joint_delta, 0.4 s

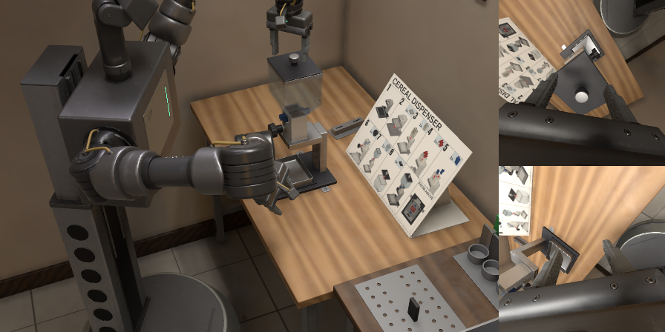R joints 110 19 -119 129 -39 -19 34, 444 -32 187, 25 43 -87, -30 -82 -49, 67. L joints 153 26 -125 109 -72 51 -129, 439 232 465, 0 0 -100, -93 38 0, 77. Torso joints 672. Base. Camera 597 -1283 1342, -14 76 -64, 99 14 -5

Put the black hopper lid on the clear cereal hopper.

R500498500499500501501500 L481434580487520521604533 B500500500
